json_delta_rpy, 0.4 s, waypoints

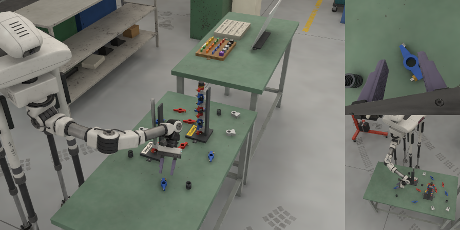R 700 337 76, 35 -58 -74, -86 -52 0, 44. Base. Camera 1702 -541 1354, -60 55 -58, 69 73 -2

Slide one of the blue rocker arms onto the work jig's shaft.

{"arm": {"position": {"x": -0.3, "y": -18.6, "z": -51.4}, "rotation": {"roll": -2.1, "pitch": -1.3, "yaw": -1.5}}, "base": {"forward": 0.0, "left": -0.3, "turn_left": 0.0}}
